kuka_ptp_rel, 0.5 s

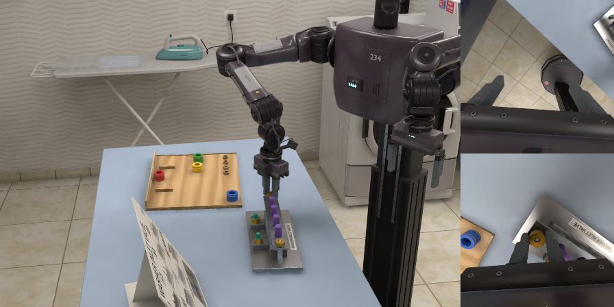R joints 82 41 -104 112 -74 -13 161, 390 -142 951, 0 0 -100, 2 100 0, 27. L joints -11 129 15 119 -69 33 135, 400 346 1197, 0 0 -100, 0 -100 0, 110. Torso joints 854. Base. Camera 1603 1032 1861, -60 -68 -42, -74 67 -2

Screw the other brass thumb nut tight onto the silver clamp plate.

R: PTP_REL {A1 0.34, A2 -0.04, A3 -0.32, A4 0.00, A5 0.14, A6 0.25, A7 -4.77}
R: GRIP(41.8)
L: PTP_REL {A1 0.13, A2 -0.07, A3 -0.03, A4 0.12, A5 -0.05, A6 -0.03, A7 0.03}
